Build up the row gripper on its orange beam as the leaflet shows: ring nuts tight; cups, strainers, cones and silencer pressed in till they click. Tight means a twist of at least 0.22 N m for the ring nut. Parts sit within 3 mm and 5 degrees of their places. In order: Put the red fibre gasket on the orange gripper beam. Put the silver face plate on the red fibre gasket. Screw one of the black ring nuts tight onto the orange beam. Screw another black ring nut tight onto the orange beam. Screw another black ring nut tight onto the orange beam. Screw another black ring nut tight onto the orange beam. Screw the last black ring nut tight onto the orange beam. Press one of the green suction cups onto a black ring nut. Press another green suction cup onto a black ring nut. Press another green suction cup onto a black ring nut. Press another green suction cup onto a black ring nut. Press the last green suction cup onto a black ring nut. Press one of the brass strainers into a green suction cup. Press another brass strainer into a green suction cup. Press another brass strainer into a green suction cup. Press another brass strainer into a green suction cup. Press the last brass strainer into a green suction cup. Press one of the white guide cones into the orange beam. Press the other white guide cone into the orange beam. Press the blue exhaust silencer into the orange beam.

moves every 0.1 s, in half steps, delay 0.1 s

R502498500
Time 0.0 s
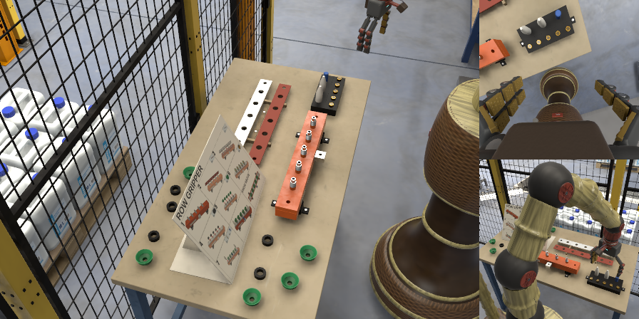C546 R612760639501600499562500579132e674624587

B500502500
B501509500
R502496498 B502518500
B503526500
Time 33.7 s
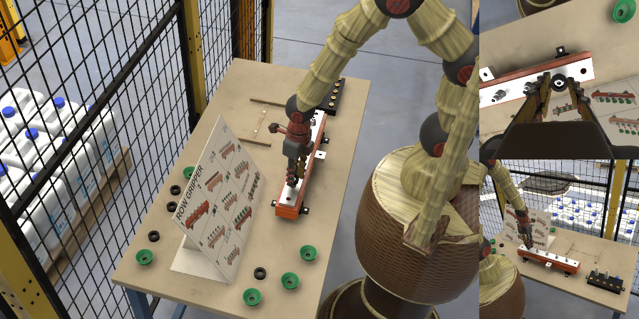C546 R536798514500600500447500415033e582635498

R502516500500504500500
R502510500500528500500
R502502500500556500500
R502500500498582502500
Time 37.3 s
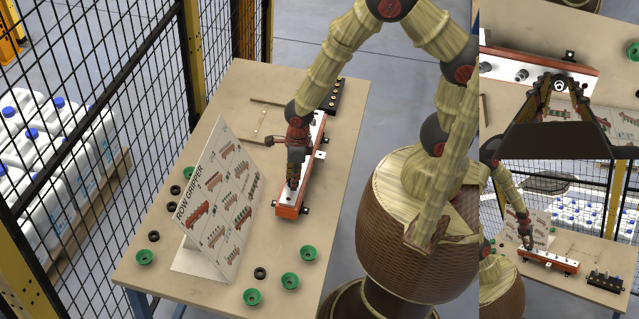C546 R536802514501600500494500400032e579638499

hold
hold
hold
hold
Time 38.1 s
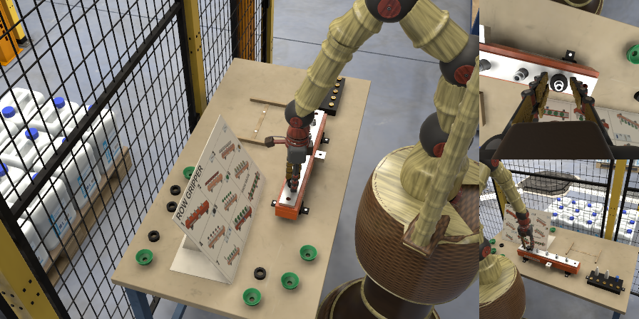C546 R536802514500600500497500400044e579638499

R502496500500408500500
R504498501500394500500
R504498501500390500500
R504496501500388500500
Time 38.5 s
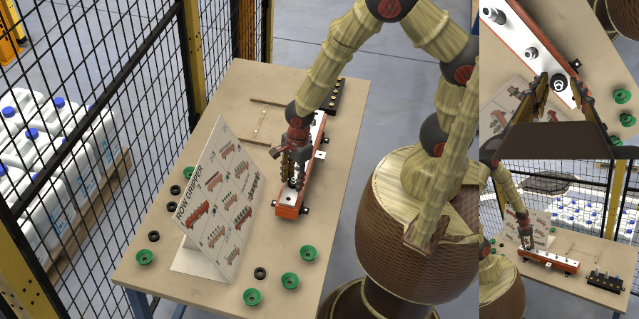C546 R536802514500600500564500423043e579638499

R502496500502388500500
R502496500502388500500
R502498500500390498500
R502498500500390498500
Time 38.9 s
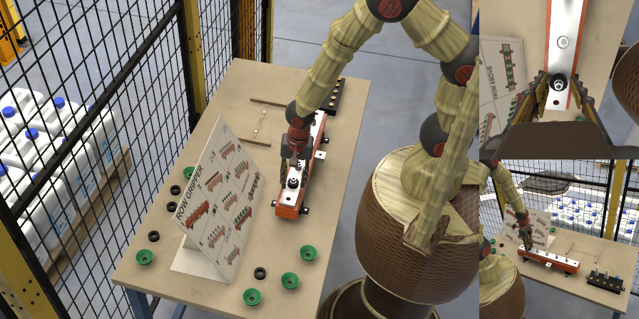C546 R536802514500600500600500493043e579638499

R504498501500388500500
R504496501500388500500
R504496501502390500500
R502496500502390500500
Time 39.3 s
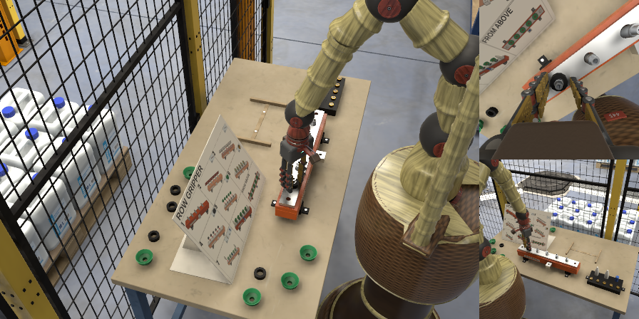C546 R536802514500600500574500568043e579638499

R502496500500388500500
R502496500500388500500
R504498501500388500500
R504498501502388500500
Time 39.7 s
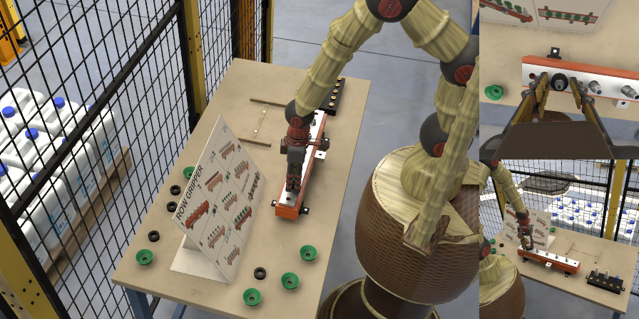C546 R536802514500600500502500600043e579638499

R502496500502390500500
R502496500502390500500
R502496500500388500500
R504498501500388500500
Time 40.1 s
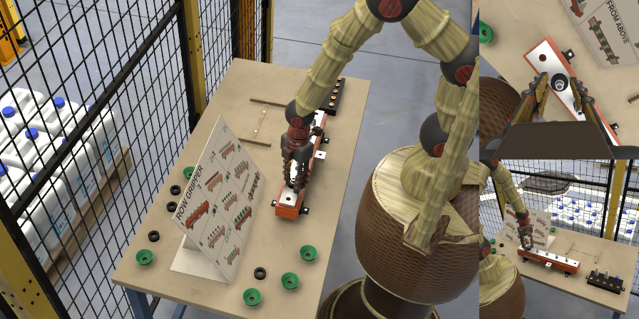C546 R536802514500600500429500570043e579638499

R502498500502390500500
R504496501502388500500
R502496500502388500500
R502496500500390500500
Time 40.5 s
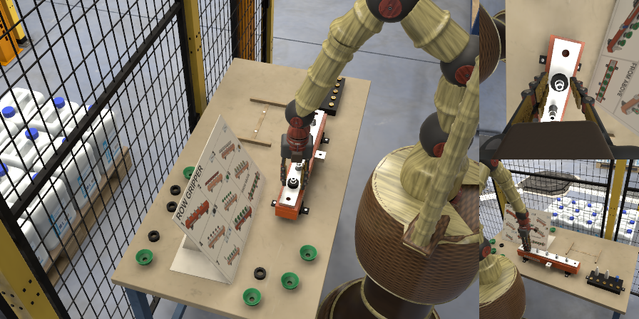C546 R536802514500600500400500496043e579638499

R502498500500390500500
R504496501502398500500
R504496501502414500500
R504496499500442500479
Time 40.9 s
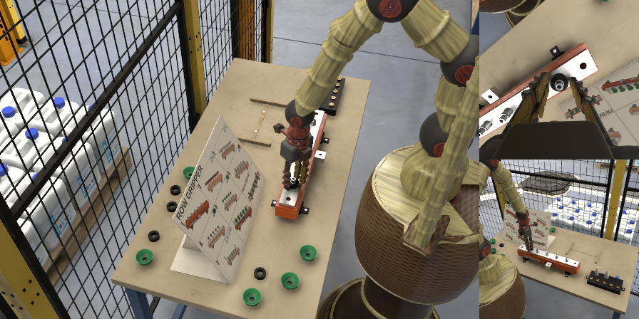C546 R536801514500600500430500428043e579638499

R502498500500474500500
hold
hold
hold
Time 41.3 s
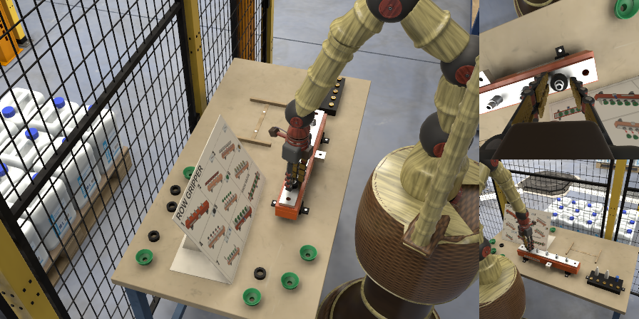C546 R535802514500600500444500417043e579638499

hold
hold
hold
hold
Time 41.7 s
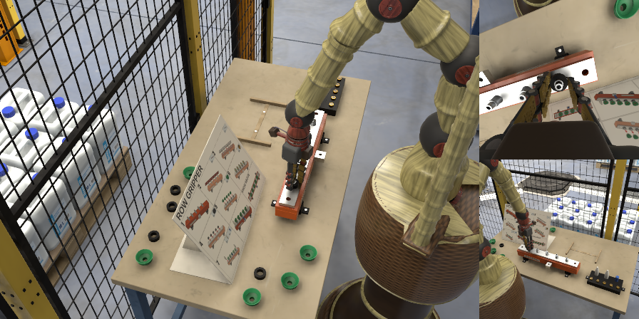C546 R535802514500600500444500417034e579638499

hold
R504496501500514500500
R504496501500540500500
R504496501500570500500
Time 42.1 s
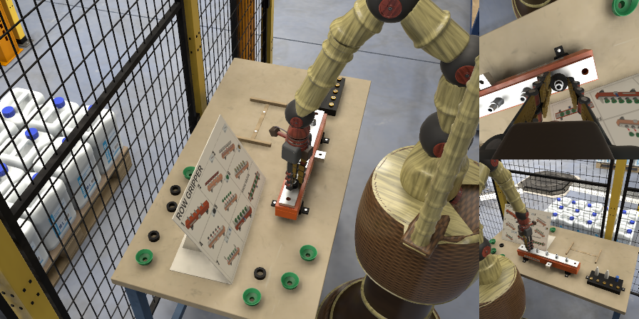C546 R535802514500600500438500421033e579638499

R504496501498594500500
R504496501498606500500
R504496501498610502500
R504496501500612502500
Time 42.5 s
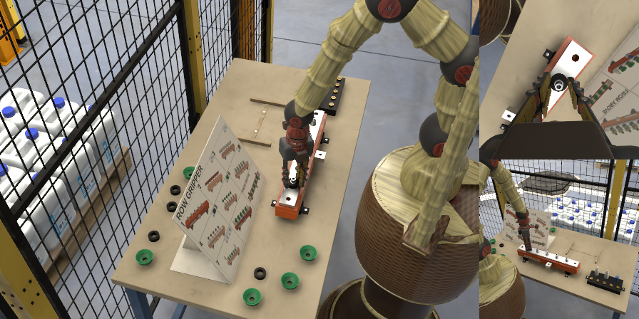C546 R535802514500600500403500478033e579638499

R506496501500612502500
R506496501498612502500
R506496499498612502500
R506496499500612502500
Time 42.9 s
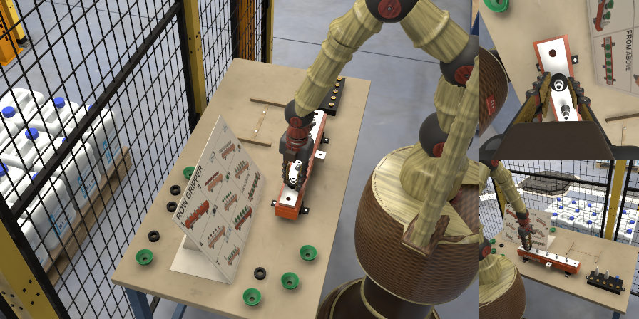C546 R535802514500600500417500555033e579638499

R504496499500612500500
R504496499500612500500
R504496499498612502500
R504496499498612502500
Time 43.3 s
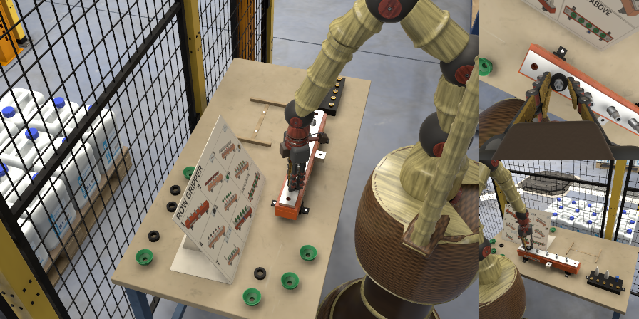C546 R535802514500600500473500596033e579638499

R504496499498612500500
R504496499498612500500
R504496499498612500500
R504496499498612502500
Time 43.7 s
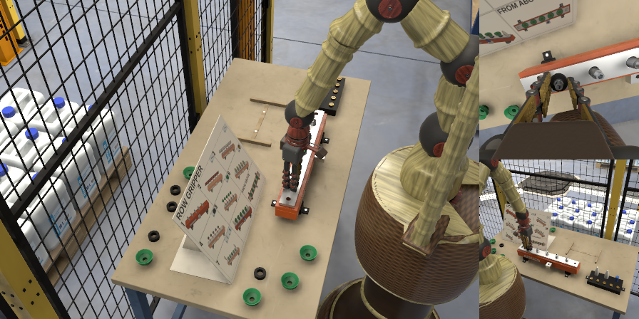C546 R536802514500600501560499580033e579638499

R504496499498612502500
R504496499498612502500
R502496498498612502500
R502496498498612502500
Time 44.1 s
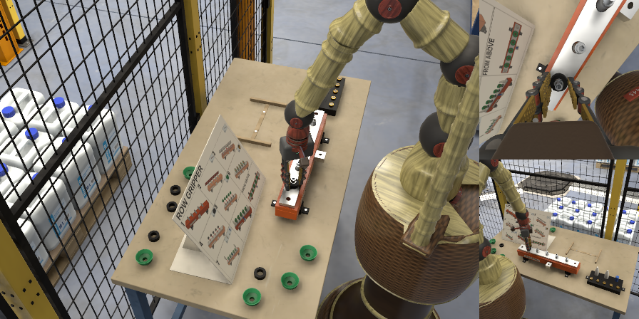C546 R536802514501600501599499512033e579638499

R502496500498612502500
R502496500500612502500
R504496501500612502500
R504496501500612502500
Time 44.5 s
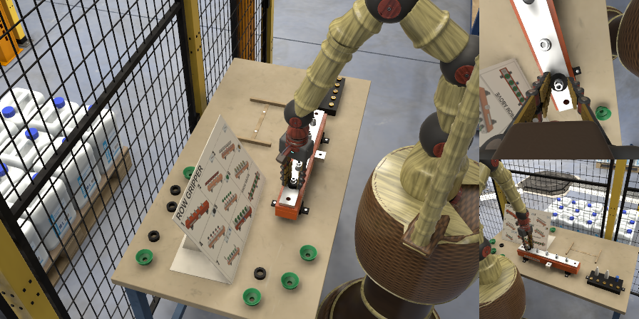C546 R536802514501600500577499436033e579638499

R504496501500612502500
R504496501500602502500
R504496501500584502500
R504496501500556500500
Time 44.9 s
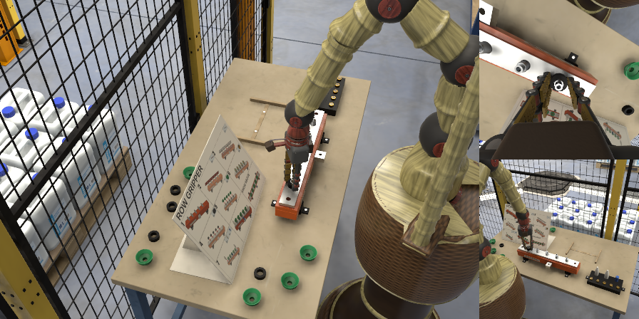C546 R535802514500600500511500401033e579638499

R504496501500526500500
hold
hold
R504496501500500500511
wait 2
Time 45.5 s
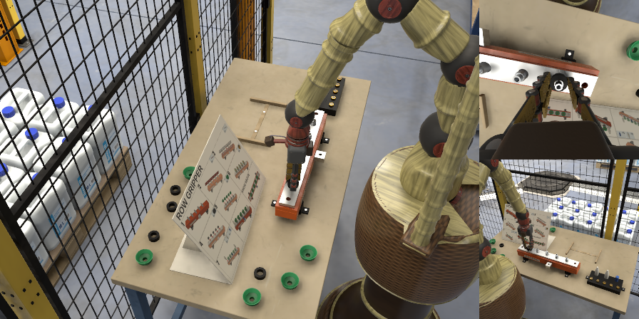C546 R535802514500600500493500400033e579638499

hold
hold
hold
R502498500500494500500
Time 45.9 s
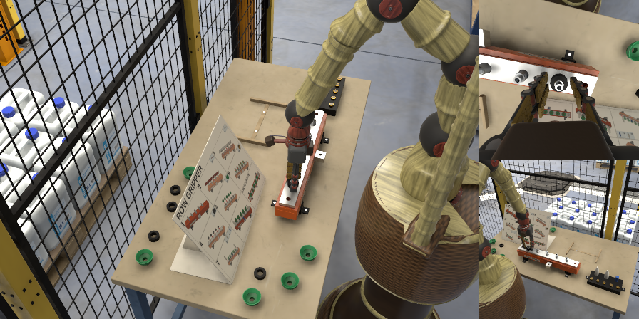C546 R536802514500600500493500400044e579638499

R502498500502472500500
R502496500502446500500
R502496500500418500500
R504496501500398500500
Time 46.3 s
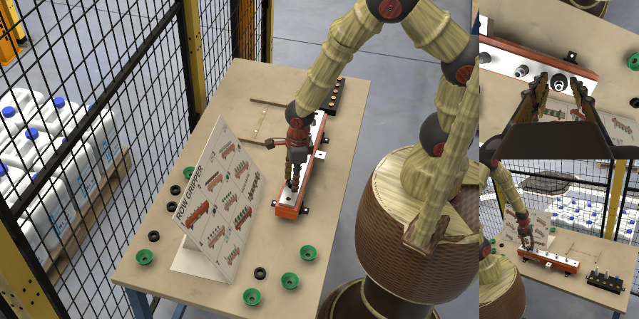C546 R536802514500600500512500401044e579638499

R504498501500390500500
R502498500502390500500
R502498500502390500500
R502496500500388500500
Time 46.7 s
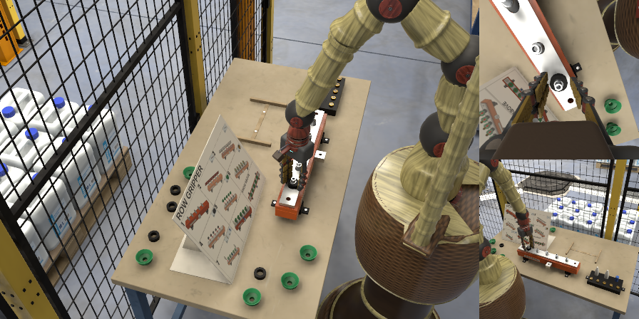C546 R536802514500600500571500430044e579638499

R504496501500388498500
R504496501502388500500
R502498500502388500500
R502496500500390500500
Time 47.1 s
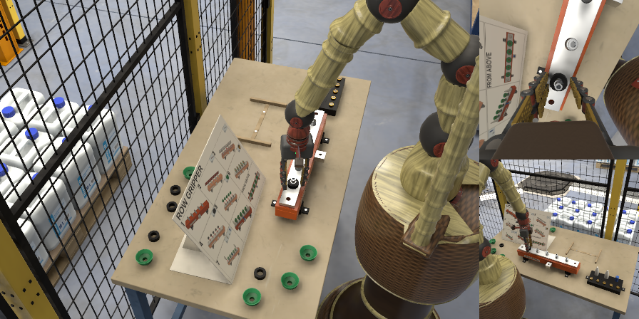C546 R536802514500600500599500513044e579638499

R502496500500390498500
R504498501500388500500
R504498501502388500500
R504496501502388500500
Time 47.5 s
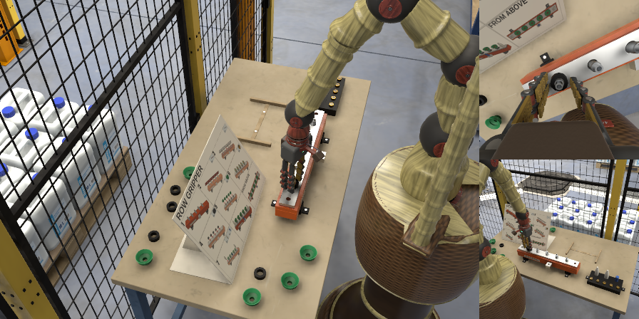C546 R536802514500600500559500581044e579638499

R502496500502388500500
R502498500500390500500
R502498500500390498500
R502496500502388500500
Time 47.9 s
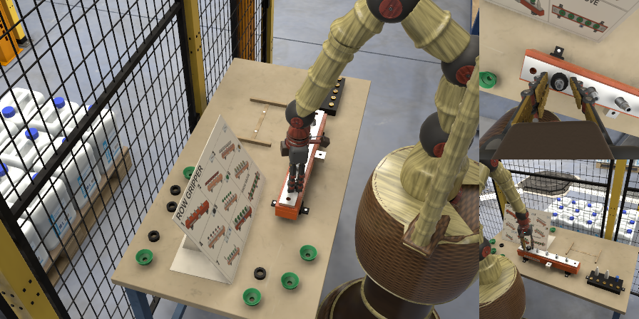C546 R536802514500600500482500598044e579638499

R502496500502388500500
R504498501500390500500
R502498500500390500500
R502498500502388500500
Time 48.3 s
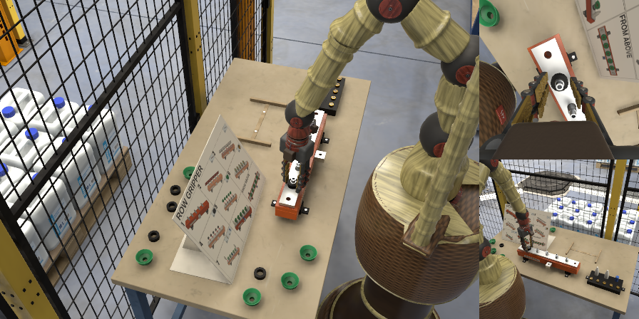C546 R536802514500600500416500554044e579638499

R502496500502388500500
R504496499500388500500
R504496501500390500500
R504498501502392500500
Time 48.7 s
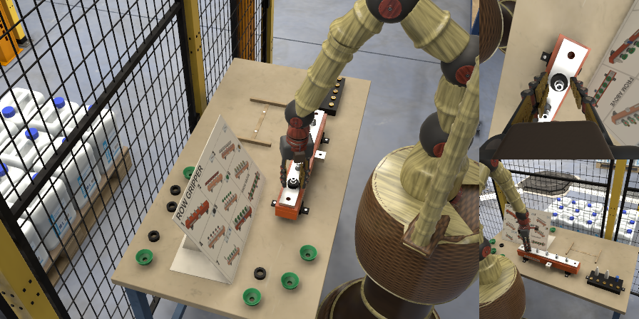C546 R536802514500600500403500476044e579638499

R502496500502406500500
R502496500500428500478
R502496500500460500500
R504498501500486500500
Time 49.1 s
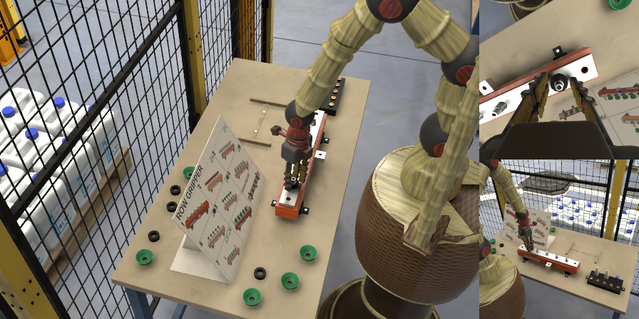C546 R536802514500600500439500421044e579638499

hold
hold
hold
hold
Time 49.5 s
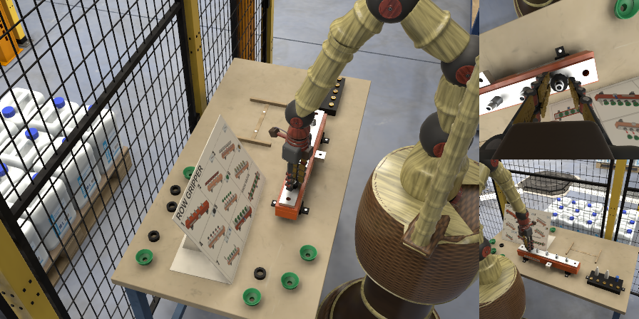C546 R536802514500600500444500417035e579638499

hold
hold
hold
R504496501500504500500
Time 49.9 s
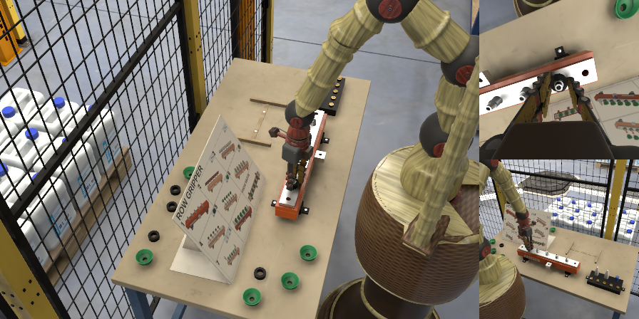C546 R536802513500600500444500417033e579638499

R504496503500526500500
R504496503500554500500
R504496503500582500500
R504496503500602500500
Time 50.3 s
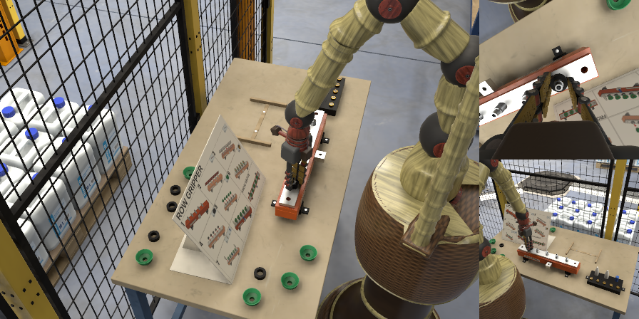C546 R536802513500600500430500429033e579638499

R504496503500612502500
R504496503498614502500
R504496501498612502500
R506496501500612502500
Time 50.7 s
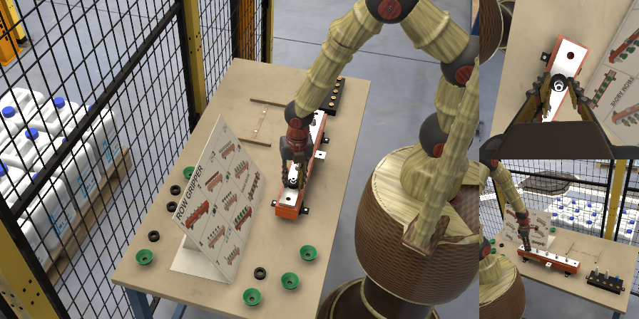C546 R535802513500600500400500498033e579638499

R506496501500614500500
R506496501500614500500
R506496501500612500500
R506496501500612502500
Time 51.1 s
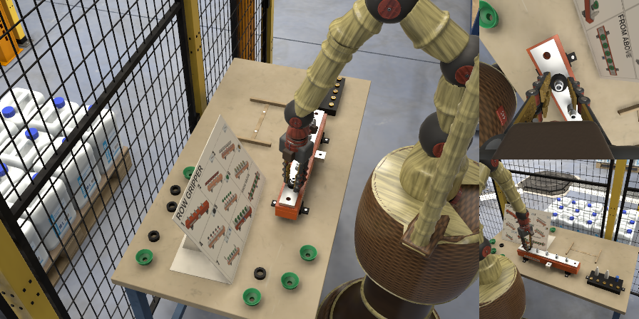C546 R535802514500600500429500571033e579638499

R506496499500614502500
R506496499498614500500
R506496499498612500500
R506496499498612500500
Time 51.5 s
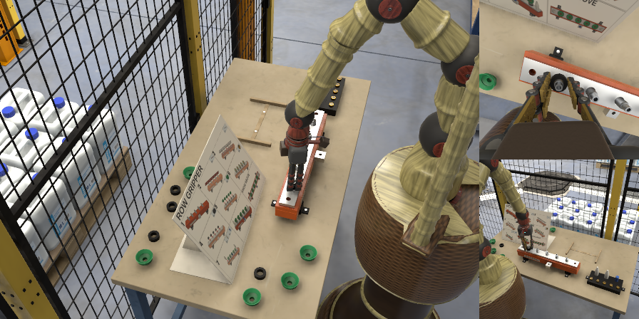C546 R535802514500600501503499600033e579638499

R506496499498614502500
R506496499498614502500
R505496497498612502500
R505496497496612501500
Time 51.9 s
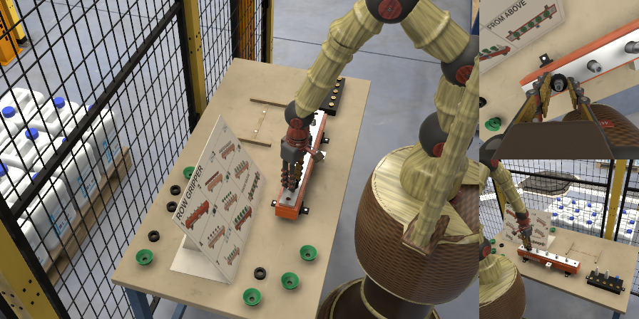C546 R535802514500600501575499567033e579638499

R505496497495614503500
R504496499497614504500
R502496498500612502500
R502496498500612502500
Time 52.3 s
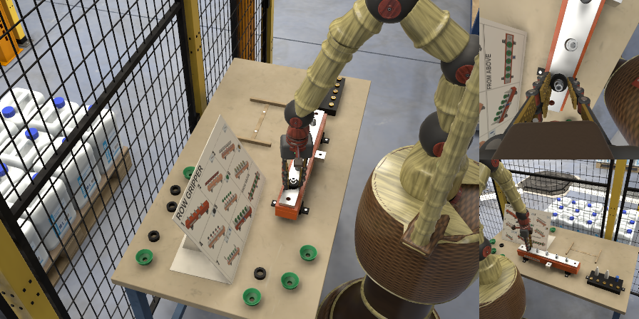C546 R536802514501600500600499492033e579638499

R502496498500614502500
R502496498500614502500
R502496498500612502500
R502496498500610502500
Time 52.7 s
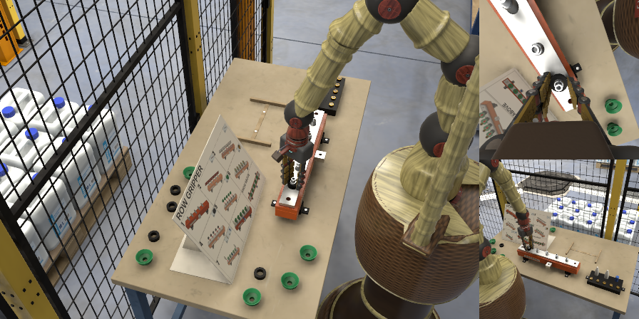C546 R536802514501600500563499422033e579638499

R502496500500596502500
R502496500500574502500
R502496500500542502500
hold
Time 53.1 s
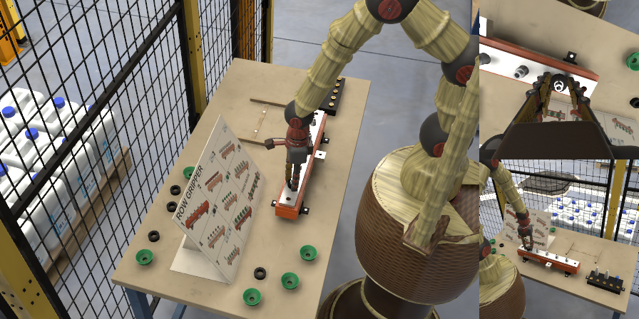C546 R536802514501600500500500400033e579638499

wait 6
R502496502500500500511
hold
hold
hold
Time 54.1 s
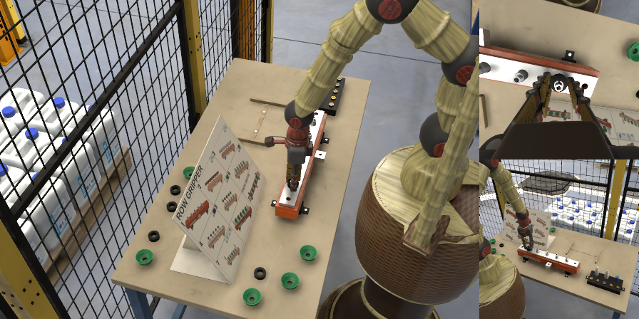C546 R536802514501600500493500400033e579638499

hold
R504496499
R504496499500486502500
R504496499500458502500
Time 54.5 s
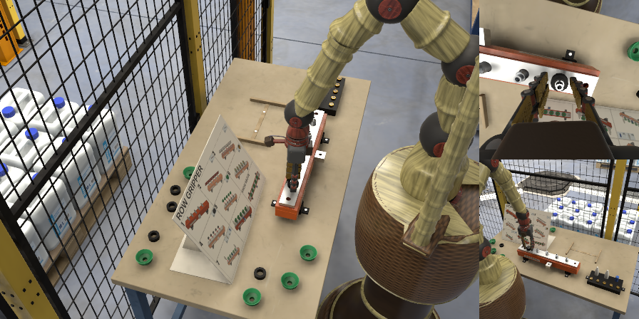C546 R536802514501600500493500400044e579638499

R504498501502428500500
R502498500502404500500
R502498500500390500500
R502496500500384498500
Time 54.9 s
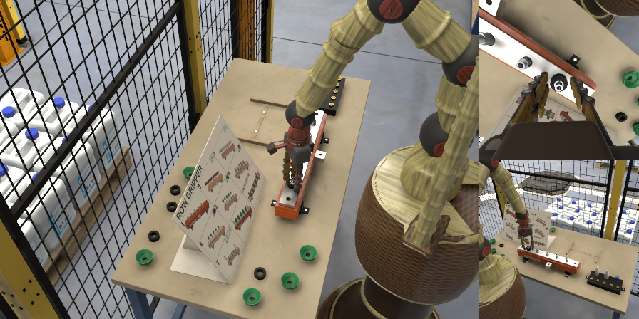C546 R536802514500600500530500405044e580638499

R502496500502384498500
R502496500502384500500
R504498501500384500500
R504498503500384500500
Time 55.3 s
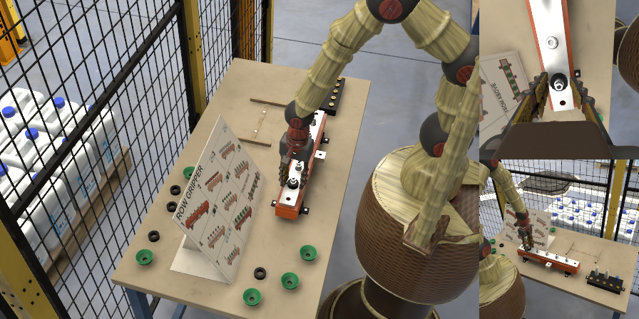C546 R535802514500600501595500468044e579638499

R502498502500384500500
R502496500500384500500
R504496501502394500500
R504498501502412500500
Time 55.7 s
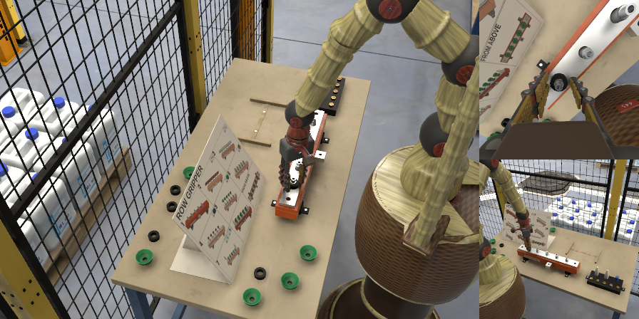C546 R535802514500600500587500550044e579638499

R504498499500440500479
R502498500500472500500
hold
R502496500
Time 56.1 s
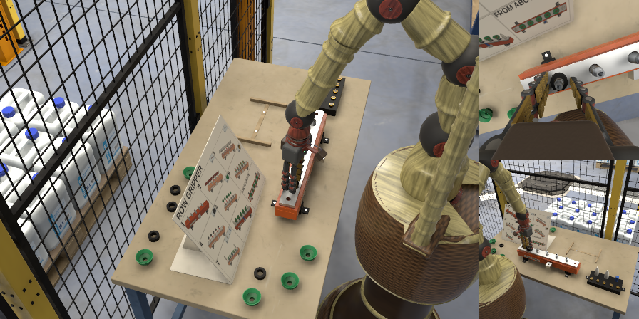C546 R536802514500600500556500583044e579638499

hold
hold
hold
hold
